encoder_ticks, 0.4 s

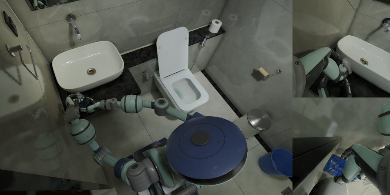R joints 72 -20 -87 39 5 3 -21, 655 352 49, 89 43 -13, -44 90 -2, 63, tips 15 9 124, 21 87 125, 4 87 126, -13 87 122. L joints 38 23 12 100 32 -87 55, 661 358 119, 45 -63 -64, -77 -64 9, 29, tips 15 -28 124, 24 -66 125, 8 -78 125, -10 -43 55. Torso joints 327. Camera 17 265 1094, 40 -27 -87, -46 -88 6
2862,1818,1055,2496,2109,2083,1812,63,15,9,124,21,87,125,4,87,126,-13,87,122,2482,2306,2188,3185,2411,1062,2677,29,15,-28,124,24,-66,125,8,-78,125,-10,-43,55,327

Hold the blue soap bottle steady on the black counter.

2860,1819,1057,2495,2109,2085,1811,48,17,38,120,21,71,124,4,77,123,-12,83,122,2487,2311,2186,3185,2411,1052,2678,33,15,-26,124,24,-68,125,8,-80,125,-10,-42,56,327
